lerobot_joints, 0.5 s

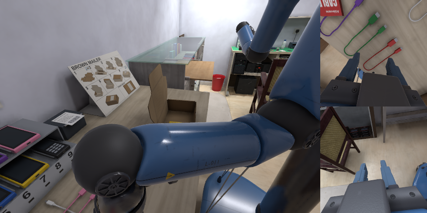R joints 77 15 99 -56 -108 73, 7 -665 1058, -78 -11 -62, -15 99 0, 34. L joints 43 6 99 0 -105 -2, 367 481 909, 0 0 -100, 66 -75 0, 66. Torso joints 777. Base. Camera 266 567 1266, 34 -79 -51, -93 -37 -3
{"right_j1.pos": 76.7, "right_j2.pos": 15.2, "right_j3.pos": 98.9, "right_j4.pos": -55.6, "right_j5.pos": -108.4, "right_j6.pos": 73.2, "right_grip.pos": 36, "left_j1.pos": 42.9, "left_j2.pos": 6.1, "left_j3.pos": 99.3, "left_j4.pos": 0.2, "left_j5.pos": -105.3, "left_j6.pos": -1.7, "left_grip.pos": 70, "t1.pos": 776.9, "forward.pos": 0.0, "left.pos": 0.0, "turn_left.pos": 0.0}

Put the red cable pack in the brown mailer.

{"right_j1.pos": 76.7, "right_j2.pos": 15.1, "right_j3.pos": 98.9, "right_j4.pos": -55.6, "right_j5.pos": -108.3, "right_j6.pos": 73.2, "right_grip.pos": 36, "left_j1.pos": 52.8, "left_j2.pos": 19.1, "left_j3.pos": 79.4, "left_j4.pos": 0.0, "left_j5.pos": -98.3, "left_j6.pos": -3.1, "left_grip.pos": 70, "t1.pos": 776.9, "forward.pos": 0.0, "left.pos": 0.0, "turn_left.pos": 0.0}
